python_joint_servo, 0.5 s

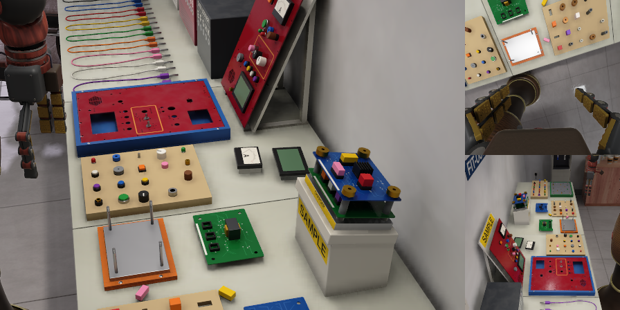R joints 40 13 25 104 0 37 -40, 425 -324 1127, 0 0 -100, 0 -100 0, 132. Torso joints 414. Base. Camera 767 -1280 1744, -2 84 -54, 100 3 1
arm.servo_j([0.691, 0.231, 0.444, 1.820, 0.002, 0.646, -0.693])
arm.gripper.move(0.132)
torso.move(0.414)
base.move(0.000, 0.000, 0.000)

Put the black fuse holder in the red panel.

arm.servo_j([0.695, 0.225, 0.445, 1.826, 0.004, 0.643, -0.698])
base.move(0.032, -0.001, 0.000)
